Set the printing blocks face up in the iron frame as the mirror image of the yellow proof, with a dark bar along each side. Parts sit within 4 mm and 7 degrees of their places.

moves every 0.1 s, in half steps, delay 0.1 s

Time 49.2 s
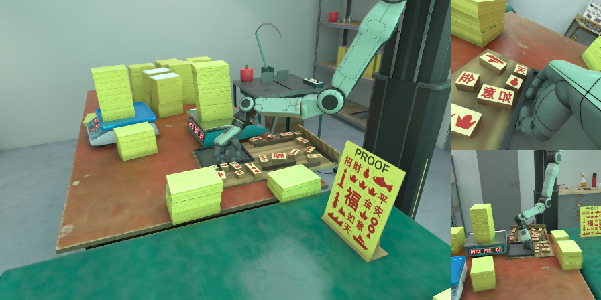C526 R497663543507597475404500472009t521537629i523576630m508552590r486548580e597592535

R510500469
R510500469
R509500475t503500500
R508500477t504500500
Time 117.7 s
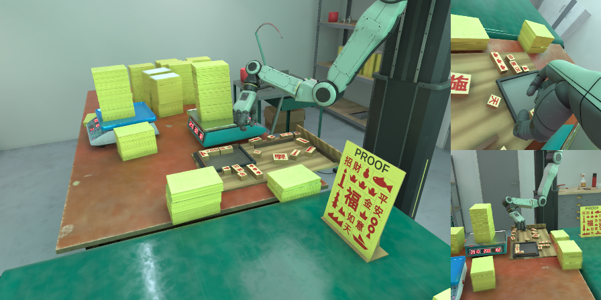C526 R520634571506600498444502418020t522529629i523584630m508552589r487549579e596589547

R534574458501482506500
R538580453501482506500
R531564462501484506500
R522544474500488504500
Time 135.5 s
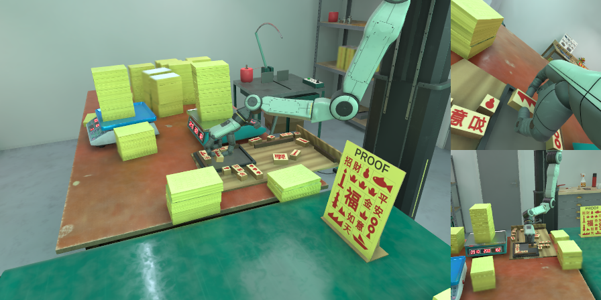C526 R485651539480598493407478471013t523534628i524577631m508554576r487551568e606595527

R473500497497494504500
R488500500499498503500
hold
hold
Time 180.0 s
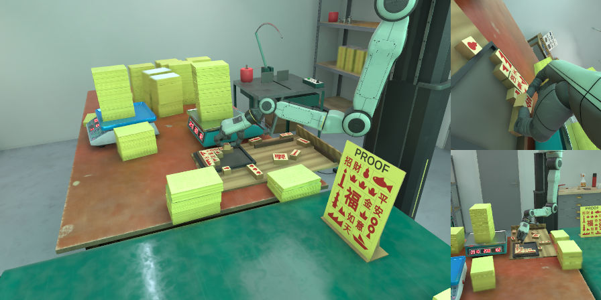C526 R495650564470590531406477475013t523534628i524578631m508554576r487551567e619611524

hold
R503514501500502504500
R503528501501502511500
R503530501500502509500
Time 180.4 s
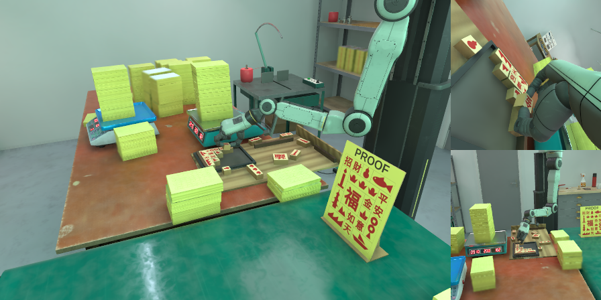C526 R495651564469589532406476476013t523534628i524578631m508554576r487551567e620611524

R502522499
R500516500
R500514500
R494508501
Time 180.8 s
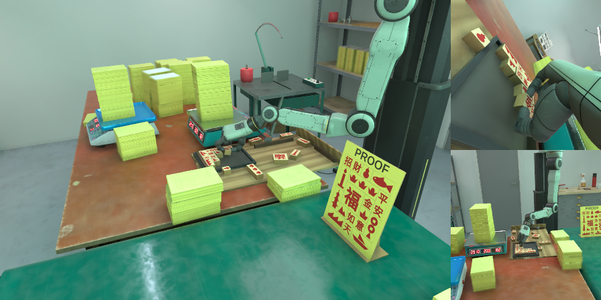C526 R495657564465588533407472477013t523534628i524578631m508554576r487551567e622611523

R489502501
R488502502
R488502502
R492504502
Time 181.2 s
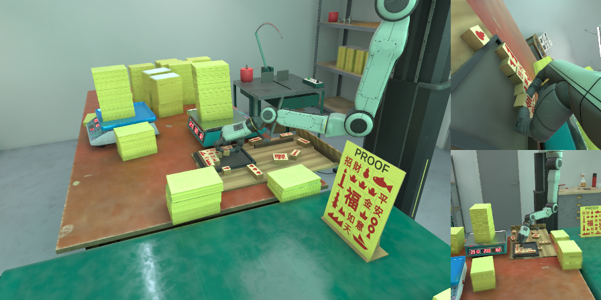C526 R494657564465588533407472477013t523534628i524578631m508554576r487551567e620611524

R498506501t500506498i501492496
Rt500502499i500497499
Rt500499500i500500501
Ri500501501
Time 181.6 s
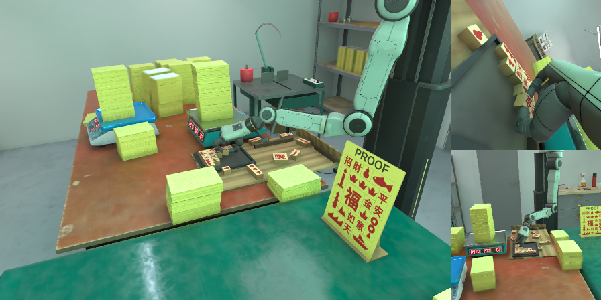C526 R493657565465588533407472477013t523534628i523578630m508554576r487551567e619611524

Rt500499500
Rt500499499i500502500
Rt500497500i500504500
Rt500495501i499508501m500499504r500499504
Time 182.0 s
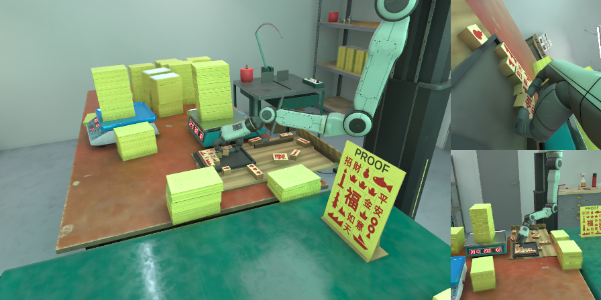C526 R493657565465588533407472477015t523532629i523578630m508554576r487551567e619611524

Rt499495500i499508501m500500507r500498506
Rt499499500i499507502m500500507r500499507
Rm500500507r500499507
R500498500i499502501m500499506r500499506
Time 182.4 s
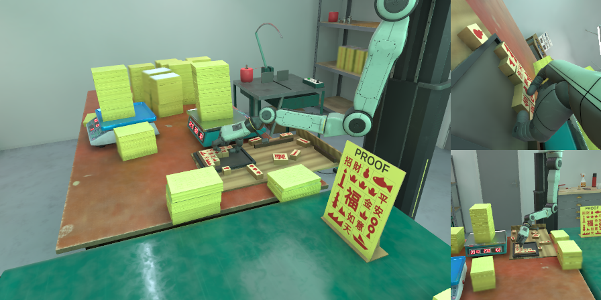C526 R493658565465588533407472477024t522527629i523586630m508554583r487550573e619611524

R500492500t500501500i499501501m500499505r500499504
R500478500i500498500
R500468500i500497499r500500501
R500478500
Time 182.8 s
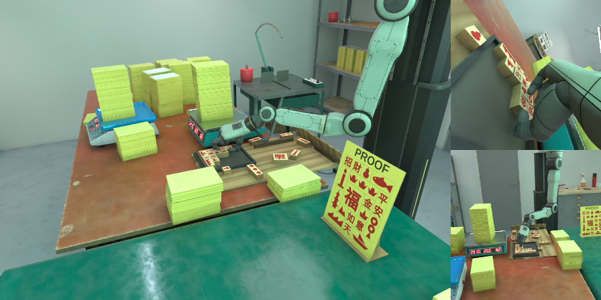C526 R493656565465588533407472477022t522528629i522587631m508552589r487549579e619611524

hold
R500500500i500499500
hold
R506498499498500497500t500497500i500502500
R536496487496502481500t499494500i499506500
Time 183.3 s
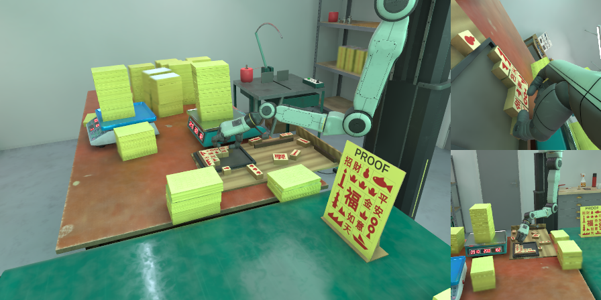C526 R493653565465588533407472477021t522529629i522584630m508552589r487549579e619611524

R571492476493508467500t496491506i498509506
R597490469487512461500t495490512i497510511
R608490464483516461500t498492513i498508512
R616494465480518468500t499495508
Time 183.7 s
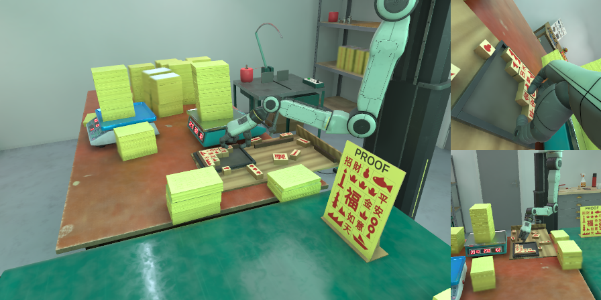C526 R507652560485595529402490482035t519519635i520594637m508552589r487549579e624611522

R618494466478518478500
R618496466475518489500
R616498465475518496500t501500500
R598498470479514500500
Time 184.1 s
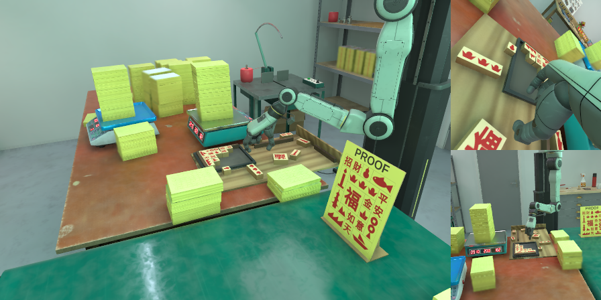C526 R534650552504599513400504496042t518515644i519598644m508552589r487549579e638611516

R575500479486510503500
R549502486490508506500
R528502493494506506500
R514500497
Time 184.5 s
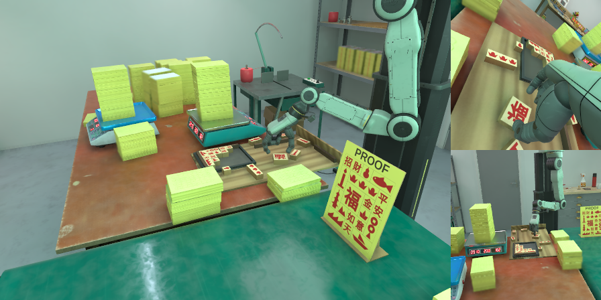C526 R551650546501600501400501504042t519515643i519598644m508552589r487549579e653608506

hold
hold
hold
R498518501
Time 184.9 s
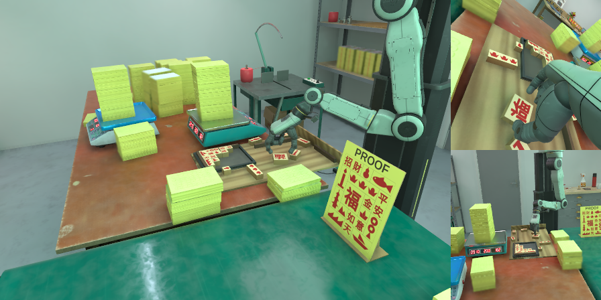C526 R553650545500600500400500506042t519515643i519598644m508552589r487549579e655608504

R498536501499498498500
R500538500
R500528500
R500520500
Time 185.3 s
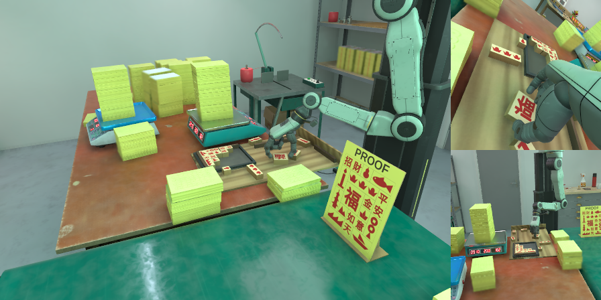C526 R552656546501600499400501505042t519515643i519598644m508552589r487549579e655608504

R500514500
hold
hold
R500500500t501501497i500498497
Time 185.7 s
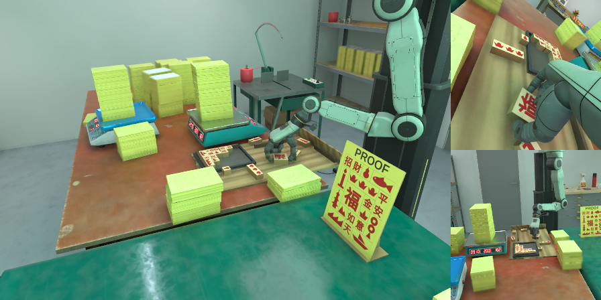C526 R552659546501600500400501505042t519515643i519598644m508552589r487549579e655608504

Rt502505491i501495492
Ri501495492
Rt501504492i501496492
Rt499503503i500496502m500500499r500500499
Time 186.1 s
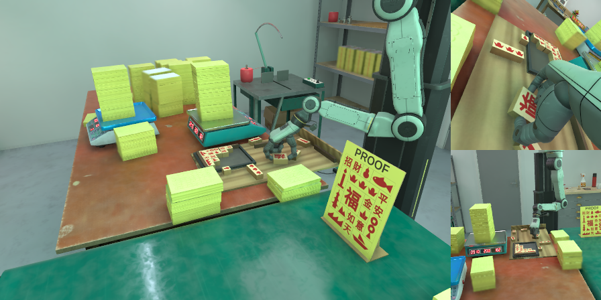C526 R552659546501600500400501505036t521519635i520594636m508552589r487549579e655608504

Rt499508504i500490503m500500496r500500496
Rt500514502i501486501
Rt501515498i502486498m500500496r500500496
Rt502515496i502486496m500500496r500500497
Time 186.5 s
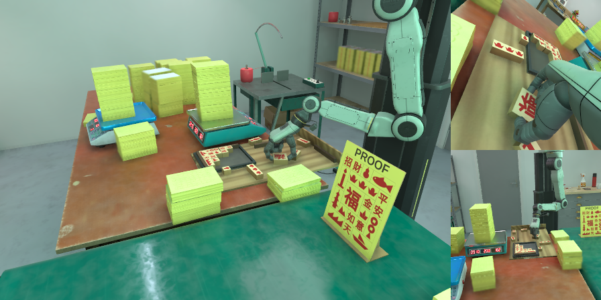C526 R552659546501600500400501505034t520520639i520593639m508553586r487549576e655608504

Rm500500496r500500497
Rm500500496r500501497
Ri502486496m500500496r500501497
R500492500
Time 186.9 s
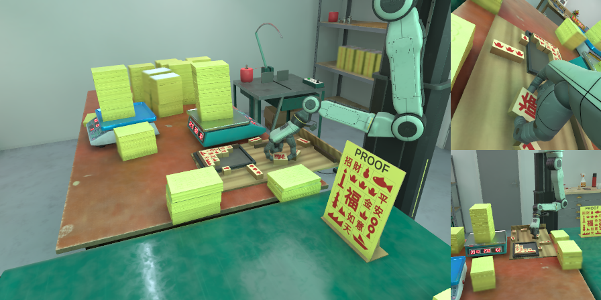C526 R552659546501600500400501505034t521520638i520593639m508553580r487549572e655608504

R500482500m500500497r500501497
R500470500
R496462500t501514497m500501498r500501498
R473456501499494503500
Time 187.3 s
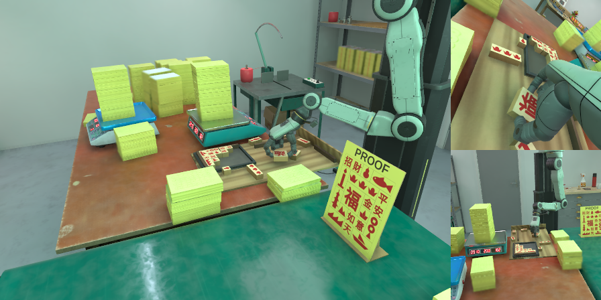C526 R552655546501600500400501505034t521520637i520593639m508553577r487551568e655608504

R445456504500488504500
R412474506501484506500
R388496508500478509500
R379504508499476510500
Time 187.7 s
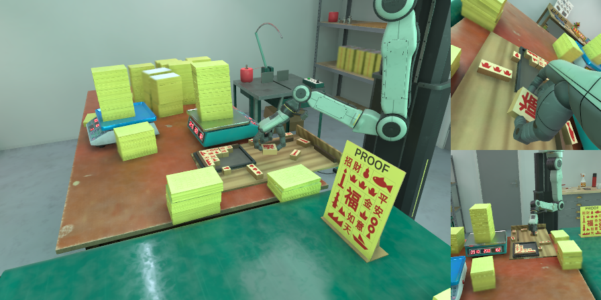C526 R537648546497600500400497495034t521520637i520593638m508554576r487551568e645610511

R379504508498476513500
R379504508498476513500
R384504510497478511500
R404502508499482510500
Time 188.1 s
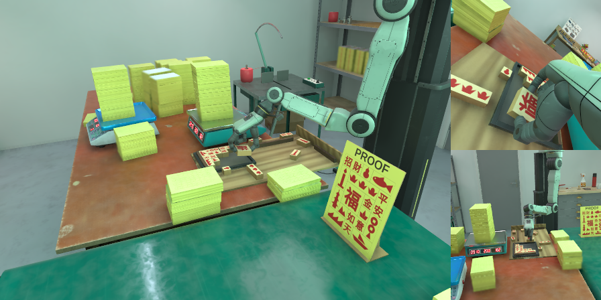C526 R510649548490599498403489476034t521520637i520593638m508554576r487551568e623611523

R430502505498486508500
R456502504498492505500
R476500502500496504500
R489500501
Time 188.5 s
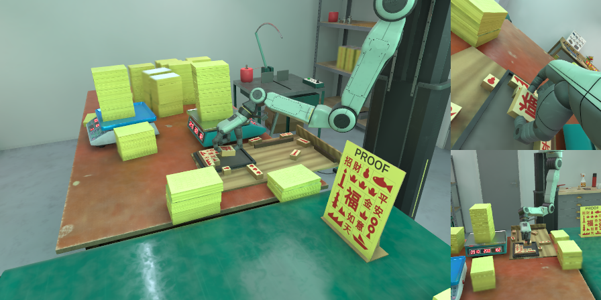C526 R496649549486599495407485468034t521520637i520593638m508554576r487551568e608608530

hold
R500500500
hold
R500502500499500503500
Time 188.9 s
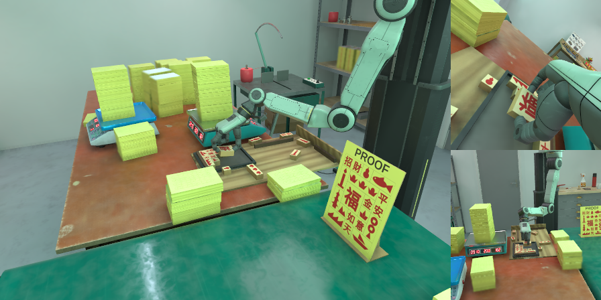C526 R495649549485599495407484467034t521520637i520593638m508554576r487551568e607608530

R502512499498498505500
R503524498500498509500
R502528499
R502524499
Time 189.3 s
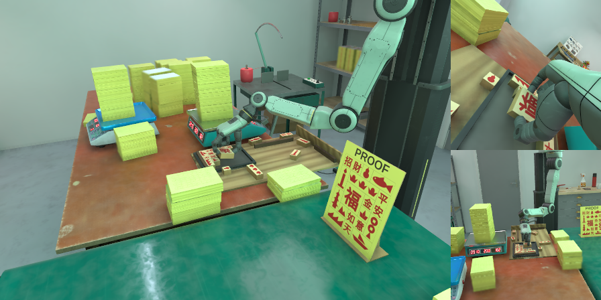C526 R495653549481598495408480466034t521520637i520593638m508554576r487551568e609609530

R500516500
R500512500
R497506502
R495502503
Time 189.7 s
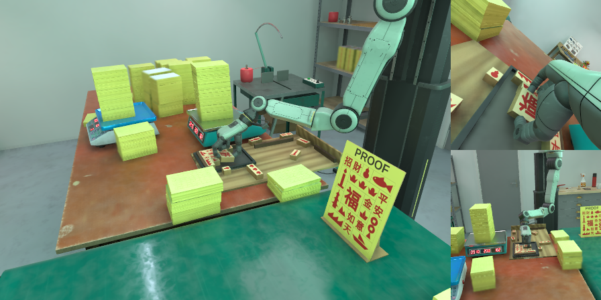C526 R495656549481598495408480466034t521520637i520593638m508554576r487551568e610609529

R493502504
R493502504
R497502504
R499504503t500511498i501490498r500501500
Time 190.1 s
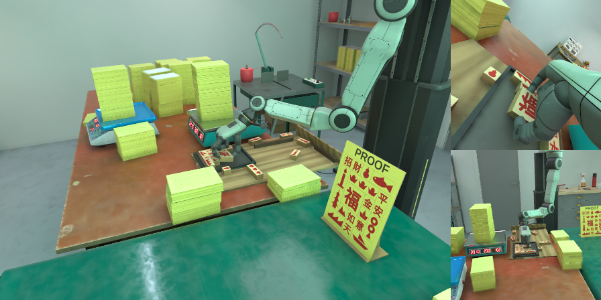C526 R494656550480598495408480466035t521519637i520592638m508554576r487551568e608608530

Rt500504500i500496500r500501500
R500502500t500500501i500500501r500499500
Rt500500502i500501502r500499500
Rt500500502i500501502
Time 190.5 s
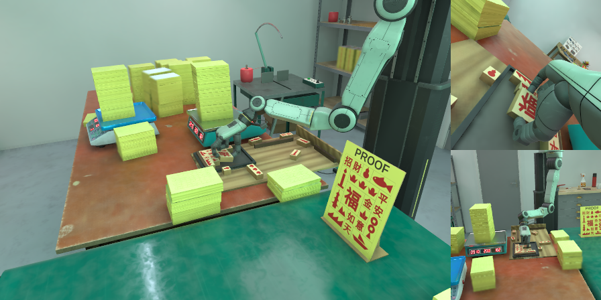C526 R494656550480598495408480466037t521518638i520593639m508554576r487551568e608608530

Ri500501504
Rt499499505i499503507
Rt499498506i499504508
Rt500499504i500505506
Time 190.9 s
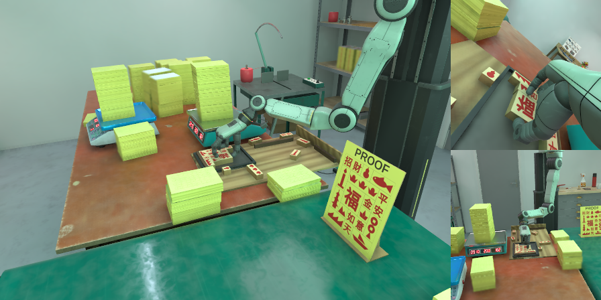C526 R494655550479598495408479466039t520516643i520594644m508554576r487551568e608608530

Ri500504504
hold
R501512497
R501510497t498499501
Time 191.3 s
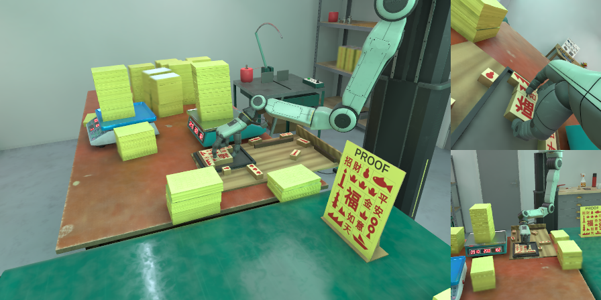C526 R493655550478597494408478466041t520516645i519600649m508554576r487551568e609608530

R501504497t498498501i501498499
R502496499i501497499
R502478499i501496499
R500460500i501498499m500500501r500500501
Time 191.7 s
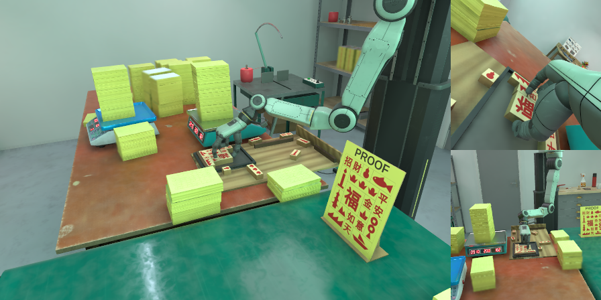C526 R494654550480598495408480466042t518515646i520598648m508554576r487551568e608608530

R500468500t499499500i500501499m500499506r500498506
Rm500498509r500499506
Rt499499499i499502499m500499509r500499507
Rm500500507r500499506
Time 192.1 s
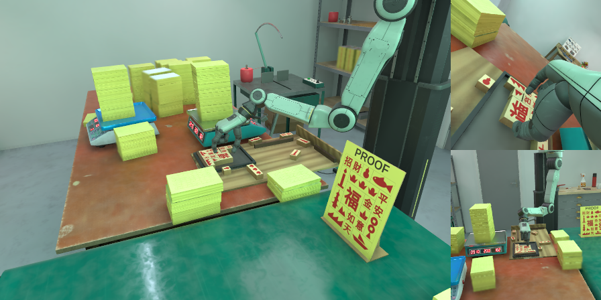C526 R494649550481598495408480466042t518514646i520598647m508552584r487549573e608608530

R504500495t502499499i500500497m500501505r500499505
R525500475502498492500t502502495i500496492
R548500450505496481500t503507488i502493487
R566504433506496478500t503510484i502491487
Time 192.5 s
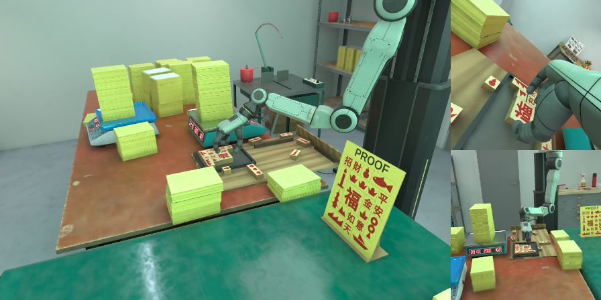C526 R498649546485599496408485465040t520515642i520595641m508553590r487548579e609609529

R574508427505498481500t502510489i502491493
R574514427504498486500t501505495i501496497
R569514431503496489500i500497500
R557514447501496493500i500498500
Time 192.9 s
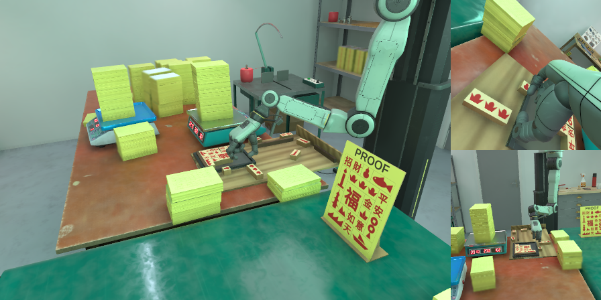C526 R514651531498600500407498463025t522526629i522586630m508553590r487548579e620611522

R540512461
R525508475t500503500
R515506485t500503499i500497499m500500499
R508502493t500501500i500499500m499500500
